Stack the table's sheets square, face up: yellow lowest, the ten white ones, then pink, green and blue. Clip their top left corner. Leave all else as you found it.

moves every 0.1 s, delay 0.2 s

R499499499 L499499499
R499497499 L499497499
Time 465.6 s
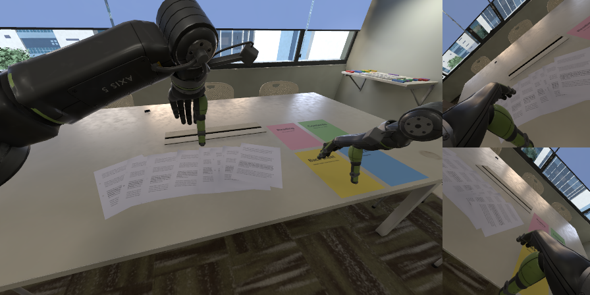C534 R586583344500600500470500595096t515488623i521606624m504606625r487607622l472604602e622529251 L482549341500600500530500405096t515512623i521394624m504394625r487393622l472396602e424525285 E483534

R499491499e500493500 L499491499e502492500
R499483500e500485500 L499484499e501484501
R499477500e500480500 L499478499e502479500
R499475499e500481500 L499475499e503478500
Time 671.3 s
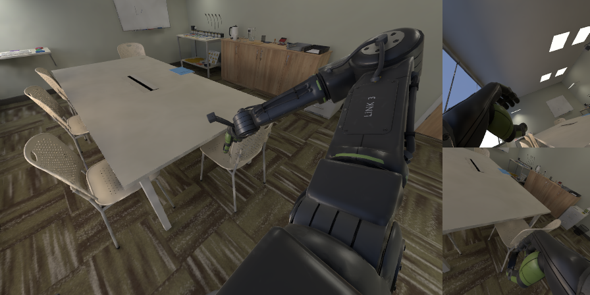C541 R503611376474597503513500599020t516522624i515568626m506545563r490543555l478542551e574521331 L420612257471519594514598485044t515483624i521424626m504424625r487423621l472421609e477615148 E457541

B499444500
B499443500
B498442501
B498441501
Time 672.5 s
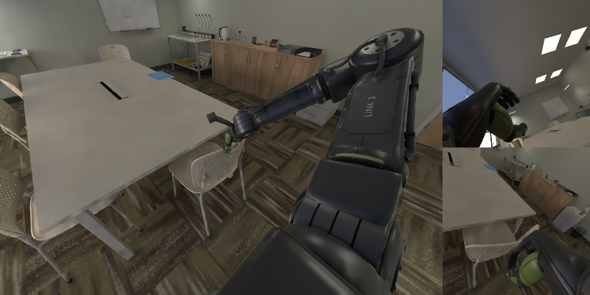C541 R503611376474597503513500599020t515522624i515568626m506545563r490543555l478542551e575521332 L420612257471519594514598485044t515483624i521424626m504424625r487423621l472421609e477615149 E457541

B498435501
B499434500
B499434500
B499434500
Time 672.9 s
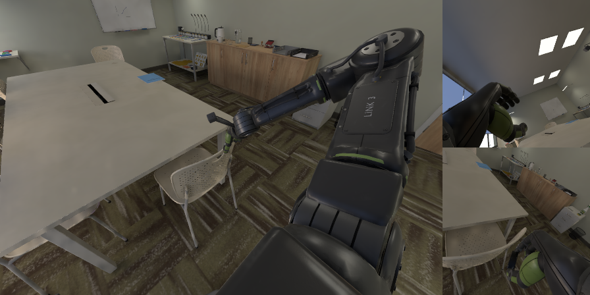C541 R503611375474597503513500599020t515522624i515568626m506545563r490543555l478542551e574521331 L420612256471519594514598485044t515483624i521424626m504424625r487423621l472421609e477615149 E457541

B498434501
B498435501
B499436501
B499436500
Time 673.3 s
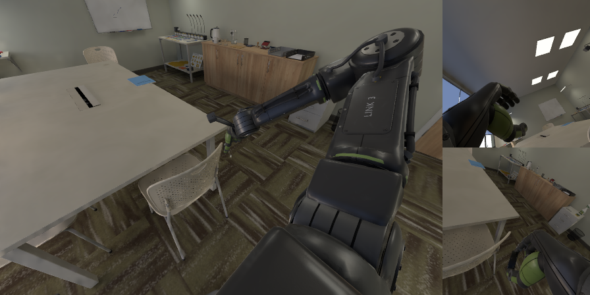C541 R503611375474597503513500599020t515522624i515568626m506545563r490543555l478542551e575521331 L420612256471519594514598485044t515483624i521424626m504424625r487423621l472421609e477615148 E457541

B498437500
B498439500
B499439501
B499441501
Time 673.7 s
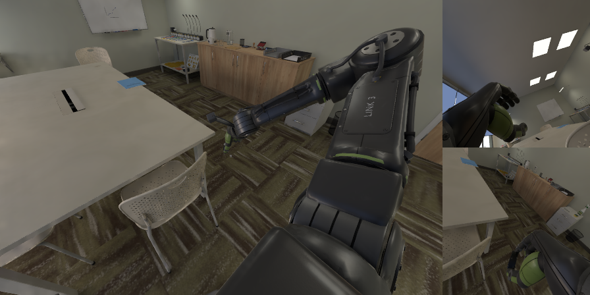C541 R503611375474597503513500599020t515522624i515568626m506545563r490543555l478542551e574521331 L420612256471519594514598485044t515483624i521424626m504424625r487423621l472421609e477615148 E457541

B499442500
B499443500
B499445500
B498447500
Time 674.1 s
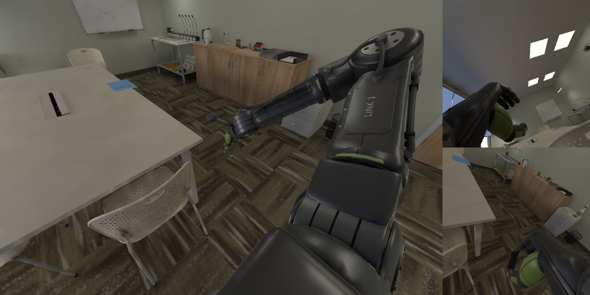C541 R503611375474597503513500599020t515522624i515568626m506545563r490543555l478542551e574521331 L420612256471519594514598485044t515483624i521424626m504424625r487423621l472421609e477615148 E457541

B498448500
B499450501
B499452501
B499454500
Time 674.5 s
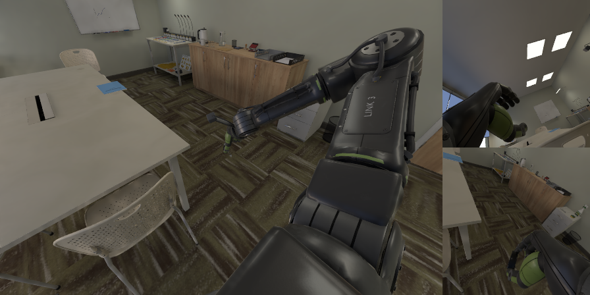C541 R503611375474597503513500599020t515522624i515568626m506545563r490543555l478542551e573521331 L419612256471519594514598485044t515483624i521424626m504424625r487423621l472421609e476615148 E457541

B499456500
B499458500
B499460500
B500463500
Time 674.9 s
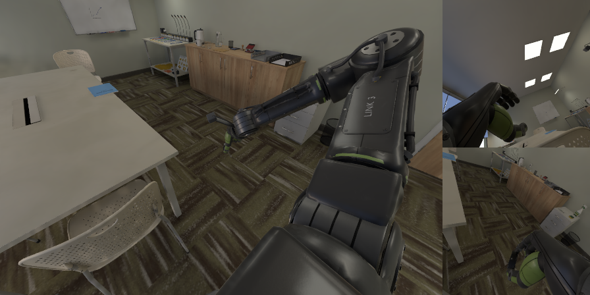C541 R503611375474597503513500599020t515522624i515568626m506545563r490543555l478542551e573521330 L419612256471519594514598485044t515483624i521424626m504424625r487423621l472421609e476615148 E457541

B500466501
B499468501
B499470500
B499473500
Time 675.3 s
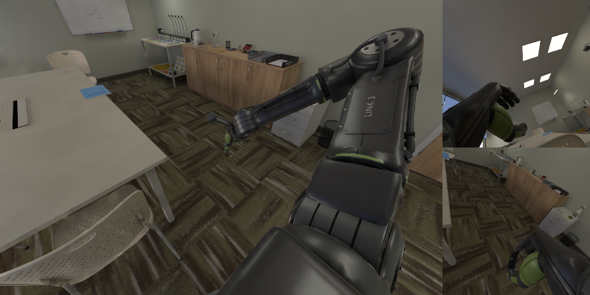C541 R503611375474597503513500599020t515522624i515568626m506545563r490543555l478542551e573521330 L419612256471519594514598485044t515483624i521424626m504424625r487423621l472421609e476615147 E457541

B499476500
Rt502512498 B500479500
B500481500
B500484500
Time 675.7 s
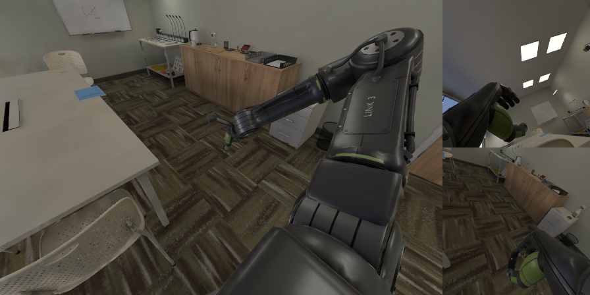C541 R503611375474597503513500599020t515522624i515568626m506545563r490543555l478542551e572521330 L419612256471519594514598485044t515483624i521424626m504424625r487423621l472421609e475615147 E457541

B500487500
B500490500
B499493500
B499496500
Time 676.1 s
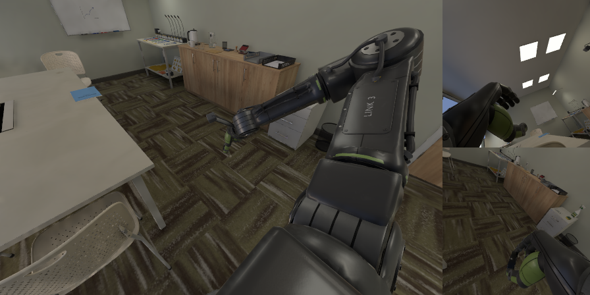C541 R503611375474597503513500599020t516522624i515568626m506545563r490543555l478542551e572521329 L419612256471519594514598485044t515483624i521424626m504424625r487423621l472421609e474615146 E457541

hold
B502498500
B506494500
B510489500
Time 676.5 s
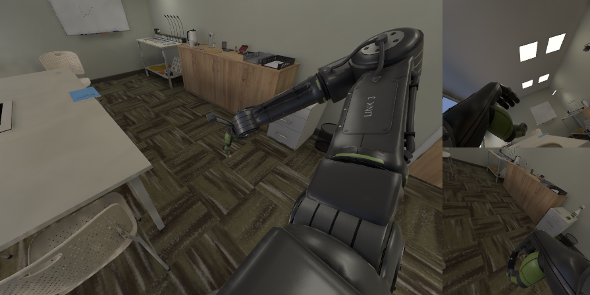C541 R503611375474597503513500599020t516522624i515568626m506545563r490543555l478542551e571521329 L419612256471519594514598485044t515483624i521424626m504424625r487423621l472421609e474615147 E457541

B513485500
B517482500
B520478500
B523474500
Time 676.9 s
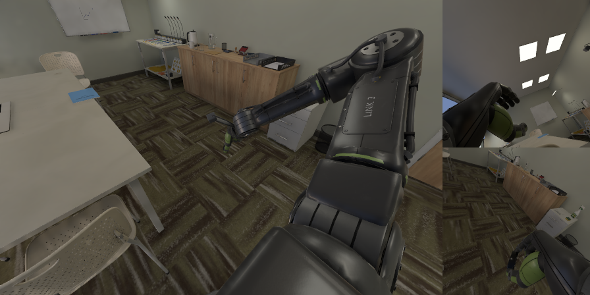C541 R503611376474597503513500599020t516522624i515568626m506545563r490543555l478542551e572521331 L420612257471519594514598485044t515483624i521424626m504424625r487423621l472421609e474615149 E457541

B526471500
B529468500
B532465499
B535461499
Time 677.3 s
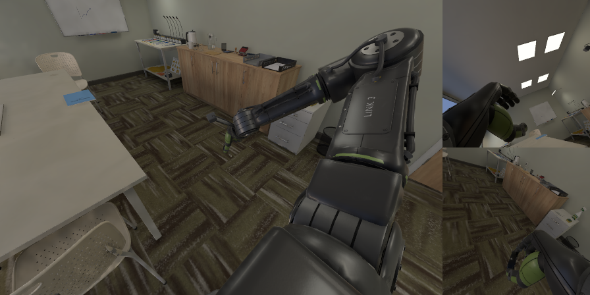C541 R503611376474597504513500599020t516522624i515568626m506545563r490543555l478542551e572521332 L420612257471519594514598485044t515483624i521424626m504424625r487423621l472421609e475615149 E457541

B537459500
B540456500
B541454500
B543452500
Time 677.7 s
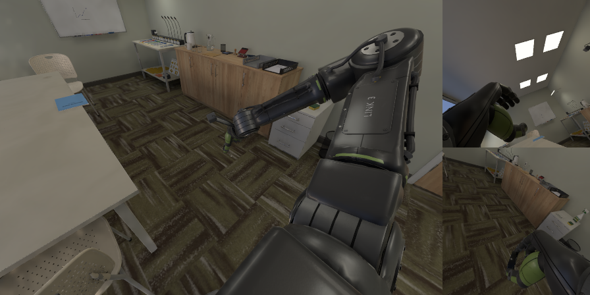C541 R503611376474597503513500599020t516522624i515568626m506545563r490543555l478542551e572521333 L420612257471519594514598485044t515483624i521424626m504424625r487423621l472421609e475615150 E457541

B545451500
B546449499
B547447499
B548447500
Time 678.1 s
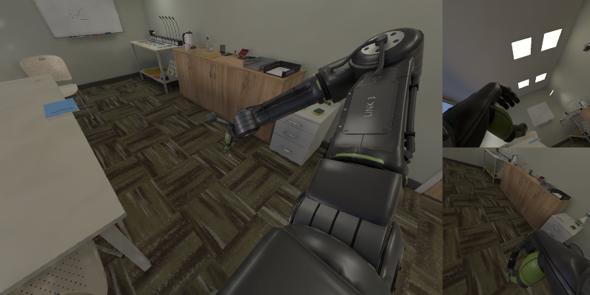C541 R503611376474597503513500599020t516522624i515568626m506545563r490543555l478542551e572521333 L420612257471519594514598485044t515483624i521424626m504424625r487423621l472421609e475615151 E457541

B549446500
Rt500512497 B549446500
B548446500
B548446499
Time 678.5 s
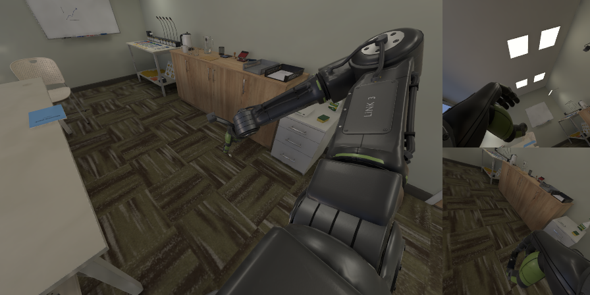C541 R503611375474597503513500599020t516522624i515568626m506545563r490543555l478542551e572521333 L420612256471519594514598485044t515483624i521424626m504424625r487423621l472421609e475615150 E457541

B548447499
B547448500
B546449500
B545451500
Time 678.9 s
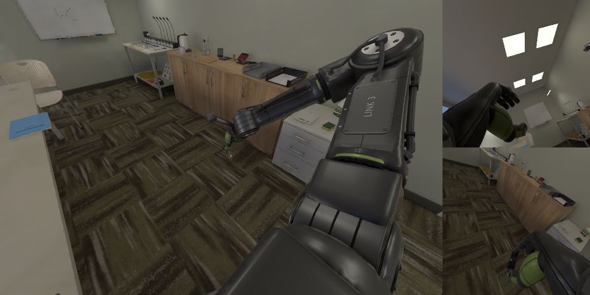C541 R503611375474597503513500599020t515522624i515568626m506545563r490543555l478542551e572521333 L420612256471519594514598485044t515483624i521424626m504424625r487423621l472421609e475615150 E457541

B543453499
B541454499
B538457500
B536460500
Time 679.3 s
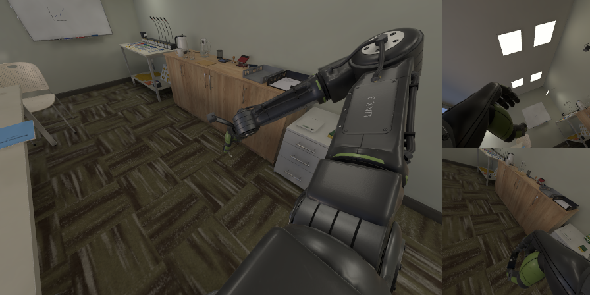C541 R503611375474597503513500599020t515522624i515568626m506545563r490543555l478542551e572521332 L420612256471519594514598485044t515483624i521424626m504424625r487423621l472421609e475615149 E457541

B534462500
B532465500
B529468500
B526471500
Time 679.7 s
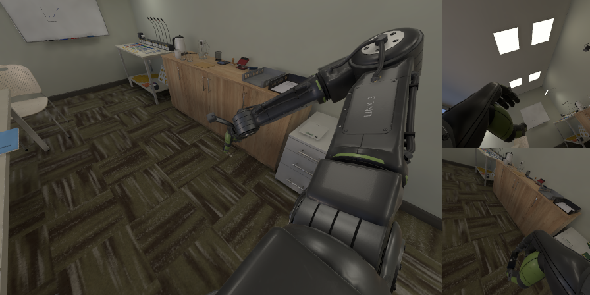C541 R503611375474597503513500599020t515522624i515568626m506545563r490543555l478542551e572521331 L419612256471519594514598485044t515483624i521424626m504424625r487423621l472421609e475615148 E457541

B522475500
B519479500
B516483499
B512487500
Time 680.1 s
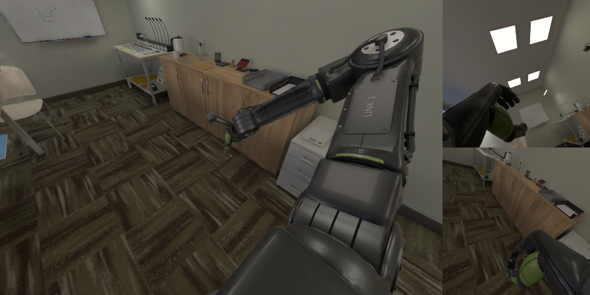C541 R503611375474597503513500599020t515522624i515568626m506545563r490543555l478542551e572521329 L419612256471519594514598484044t515483624i521424626m504424625r487423621l472421609e474615147 E457541

B508491500
B505494500
hold
B504499501
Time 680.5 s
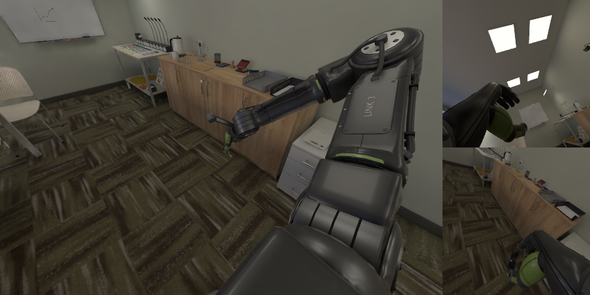C541 R503611375474597503513500599020t515522624i515568626m506545563r490543555l478542551e572521329 L419612256471519594514598484044t515483624i521424626m504424625r487423621l472421609e474615146 E457541

B509499503
B515497504
B521495505
B526494507
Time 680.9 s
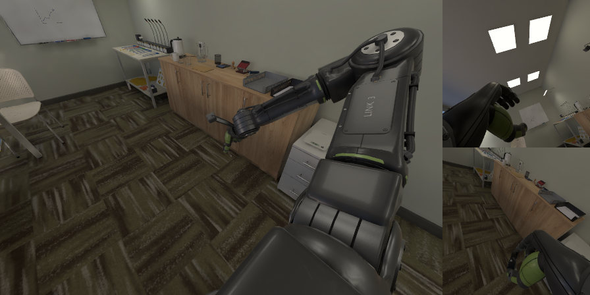C541 R503610376474596504513500599020t515522624i515568626m506545563r490543555l478542551e570521331 L419612257471519594514598485044t515483624i521424626m504424625r487423621l472421609e473615148 E457541

B531494509
B536493510
B540492511
B545491513
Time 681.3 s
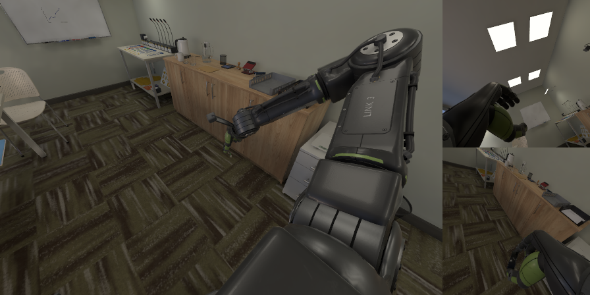C541 R503611376474597503513500599020t515522624i515568626m506545563r490543555l478542551e570521331 L419612257471519594514598485044t515483624i521424626m504424625r487423621l472421609e473615148 E457541

B550490514
B554490514
B556489515
B560488517
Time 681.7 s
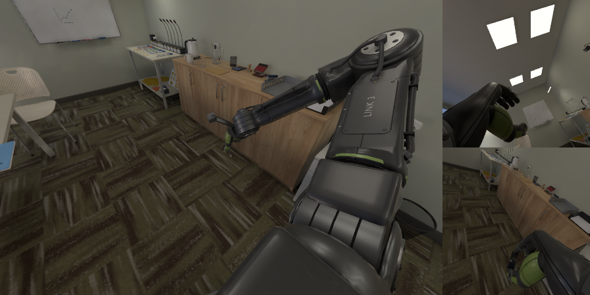C541 R503611376474597503513500599020t515522624i515568626m506545563r490543555l478542551e569521333 L419612257471519594514598485044t515483624i521424626m504424625r487423621l472421609e473615149 E457541

B562488517
B564488518
B565488518
B567487519
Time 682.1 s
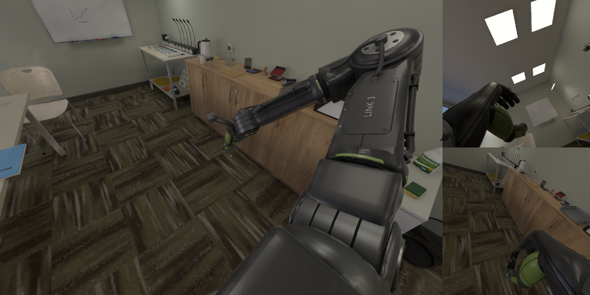C541 R503611376474597503513500599020t515522624i515568626m506545563r490543555l478542551e569521333 L419612256471519594514598485044t515483624i521424626m504424625r487423621l472421609e473615149 E457541

B569487519
B569487519
B568487518
B568487518
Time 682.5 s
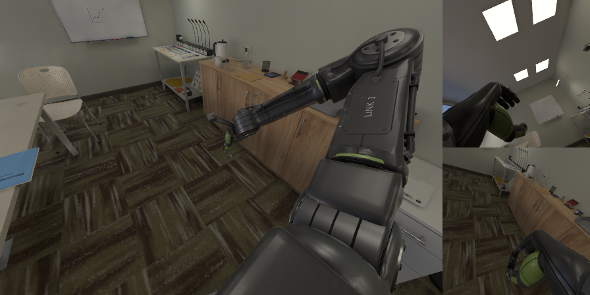C541 R503611375474597503513500599020t515522624i515568626m506545563r490543555l478542551e569521333 L419612256471519594514598485044t515483624i521424626m504424625r487423621l472421609e473615149 E457541

B566487518
Rt502512498 B565487519
B563488518
B561488517
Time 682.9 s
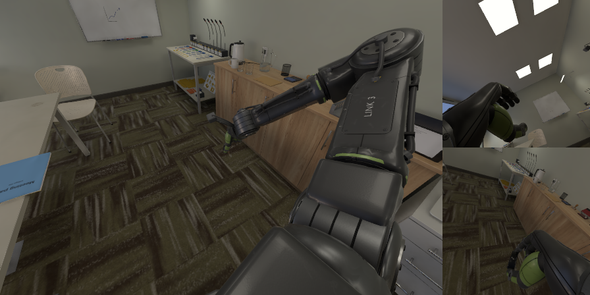C541 R503611375474597503513500599020t515522624i515568626m506545563r490543555l478542551e569521333 L420612256471519594514598485044t515483624i521424626m504424625r487423621l472421609e473615149 E457541

B559489516
B555489515
B550490514
B547491513
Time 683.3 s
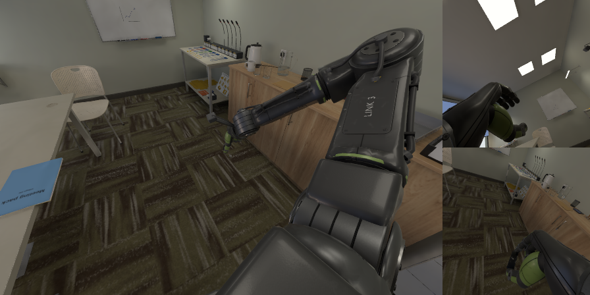C541 R503611375474597503513500599020t516522624i515568626m506545563r490543555l478542551e570521331 L420612256471519594514598484044t515483624i521424626m504424625r487423621l472421609e473615148 E457541

B543492512
B538492510
B533493509
B528494508
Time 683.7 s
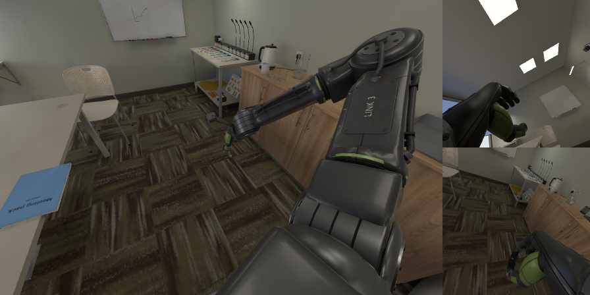C541 R503611375474597503513500599020t516522624i515568626m506545563r490543555l478542551e571521331 L420613256471519594514598484044t515483624i521424626m504424625r487423621l472421609e474615147 E457541

B523496507
B518497505
B513497503
B507498501
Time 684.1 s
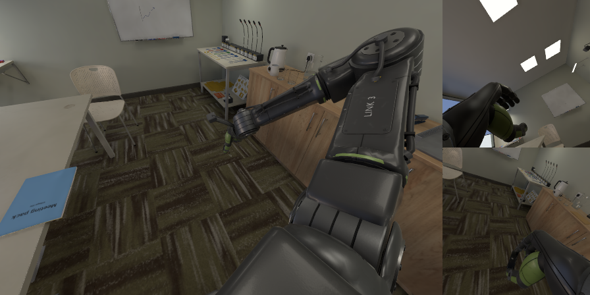C541 R503611375474597503513500599020t516522624i515568626m506545563r490543555l478542551e571521329 L420612256471519594514598484044t515483624i521424626m504424625r487423621l472421609e474615146 E457541

B503499502
B504496507
B508491515
B514486523
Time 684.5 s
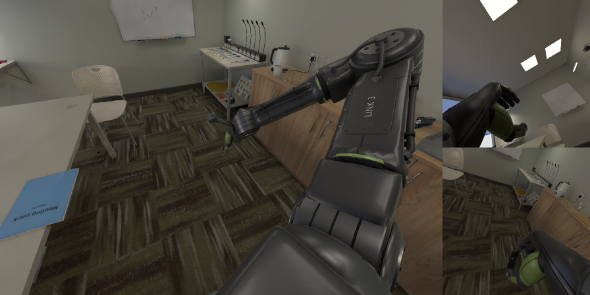C541 R503611375474597503513500599020t516522624i515568626m506545563r490543555l478542551e572521330 L420612256471519594514598485044t515483624i521424626m504424625r487423621l472421609e475615147 E457541

B520481531
B525477539
B530473547
B533470553
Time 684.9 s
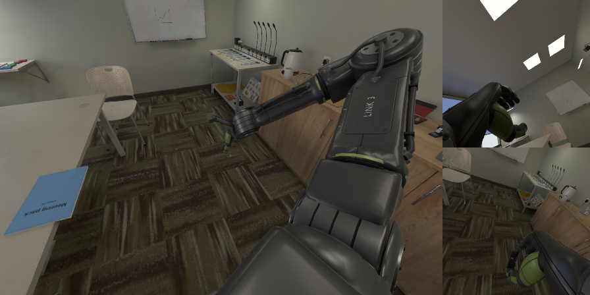C541 R503611376474597504513500599020t516522624i515568626m506545563r490543555l478542551e570521334 L419612257471519594514598485044t515483624i521424626m504424625r487423621l472421609e475615149 E457541

B537467558
B541463564
B544461568
Rt500512498 B547459573
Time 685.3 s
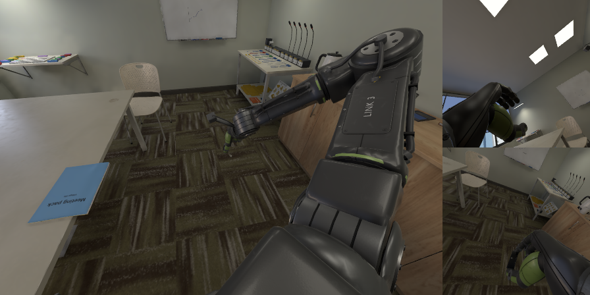C541 R503611376474597504513500599020t516522624i515568626m506545563r490543555l478542551e569521335 L419612257471519594514598485044t515483624i521424626m504424625r487423621l472421609e476615150 E457541

B550457577
B551456579
B552456580
B552455580
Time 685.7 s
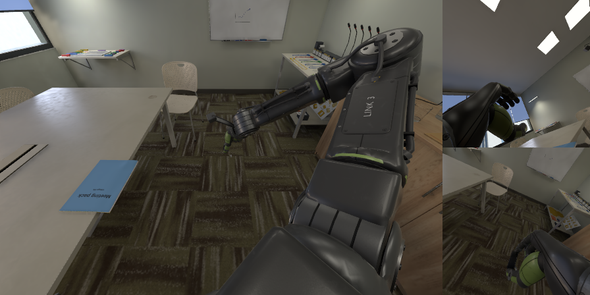C541 R503611376474597503513500599020t515522624i515568626m506545563r490543555l478542551e568521335 L419612257471519594514598485044t515483624i521424626m504424625r487423621l472421609e476615150 E457541

B552455581
B552456580
B551456578
B549457576
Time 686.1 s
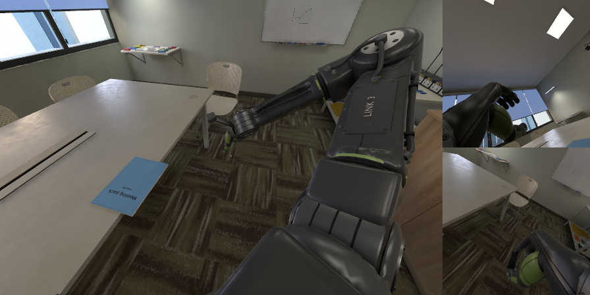C541 R503611375474597503513500599020t515522624i515568626m506545563r490543555l478542551e568521335 L419612256471519594514598485044t515483624i521424626m504424625r487423621l472421609e476615149 E457541

B546460572
B543462568
B540464563
B536467557
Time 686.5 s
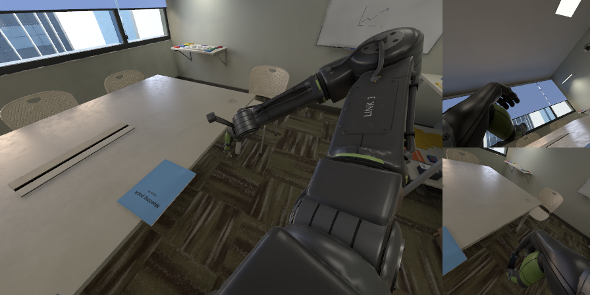C541 R503611375474597503513500599020t515522624i515568626m506545563r490543555l478542551e568521333 L419612256471519594514598484044t515483624i521424626m504424625r487423621l472421609e476615148 E457541

B532471550
B528475544
B523479536
B518483530
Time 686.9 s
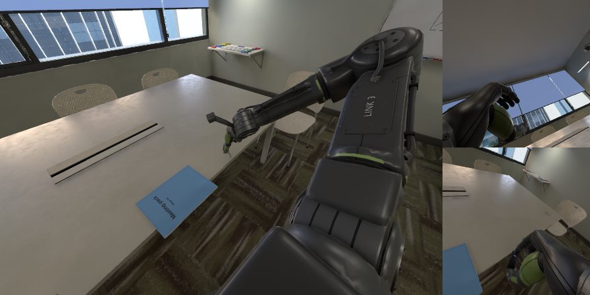C541 R503611375474597503513500599020t515522624i515568626m506545563r490543555l478542551e570521331 L419612256471519594514598484044t515483624i521424626m504424625r487423621l472421609e475615147 E457541

B513487521
B508492513
hold
hold
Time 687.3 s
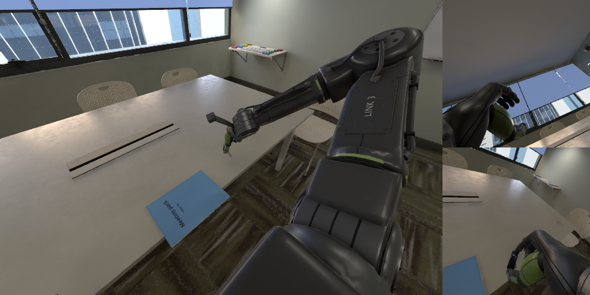C541 R503611375474597503513500599020t515522624i515568626m506545563r490543555l478542551e571521329 L419613256471519594514598484044t515483624i521424626m504424625r487423621l472421609e475615146 E457541

hold
hold
hold
hold
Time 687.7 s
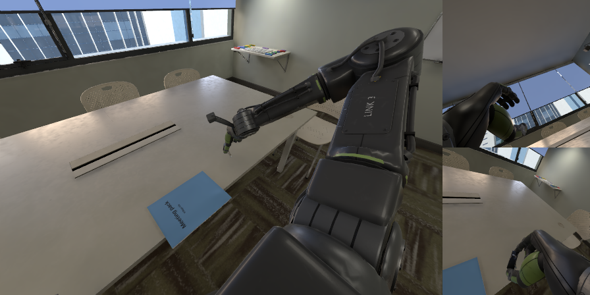C541 R503611375474597503513500599020t515522624i515568626m506545563r490543555l478542551e572521330 L419612256471519594514598485044t515483624i521424626m504424625r487423621l472421609e474615147 E457541

hold
hold
hold
E508503
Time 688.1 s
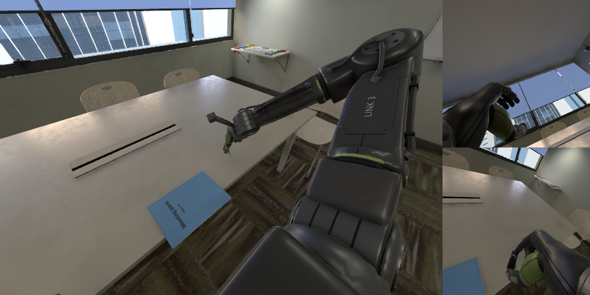C541 R503611375474597503513500599020t515522624i515568626m506545563r490543555l478542551e572521329 L420612256471519594514598485044t515483624i521424626m504424625r487423621l472421609e474615146 E457541

E531512
E564524
E595536
E615543
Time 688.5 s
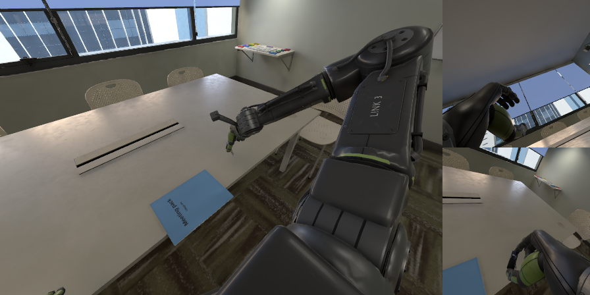C543 R514610375475597505520500598020t515522624i515568626m506545563r490543555l478542551e579521324 L422612262478519596513598484044t515483624i521424626m504424625r487423621l472421609e469614149 E461543

E618544
E604539
E574528
hold
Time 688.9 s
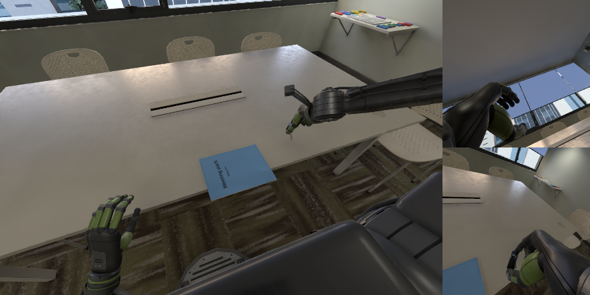C553 R580606353480597516563500578020t515522624i515568626m506545563r490543555l478542551e614517277 L446608295525519595504598479044t515483624i521424626m504424625r487423621l472421609e435611173 E489553

hold
hold
hold
hold
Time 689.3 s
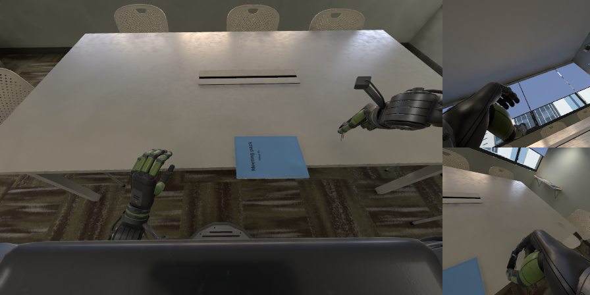C557 R602605336483597520577500564020t515522624i515568626m506545563r490543555l478542551e621515255 L460607305542519589500598479044t515483624i521424626m504424625r487423621l472421609e426609187 E500557

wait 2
R511511501504506503500
R522522501508511506500
R525525500510513507500t502514497i501488497
R522523499511513506500t502513497i501489497
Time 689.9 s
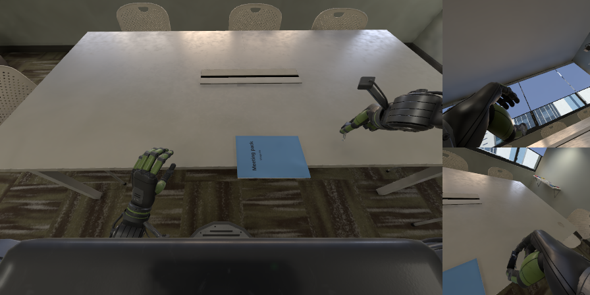C557 R606608336482595525581500559020t515522624i515568626m506545563r490543555l478542551e626523252 L460607305543519588500598479044t515483624i521424626m504424625r487423621l472421609e426609187 E500557

R517522498512512505500e512543481
R513521497513512505500e508541482
R512519497513512505500t501512498e504537484
R510519497513511504500
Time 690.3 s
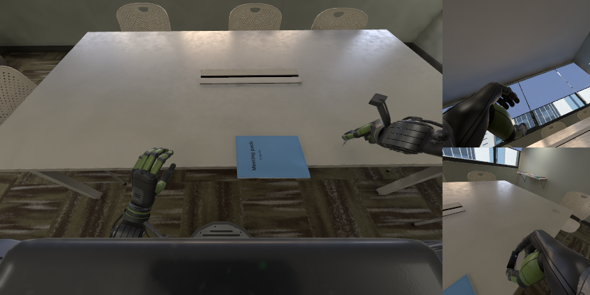C557 R615619336480587545591499543020t516522624i515568625m506545563r490543555l478542551e630542243 L460607305543519588500598479044t515483624i521424626m504424625r487423621l472421609e425609187 E500557

R507516496513511504500
R504512494514511505500
R500508492515509504500e500517491
R496505489516507503500e497532476
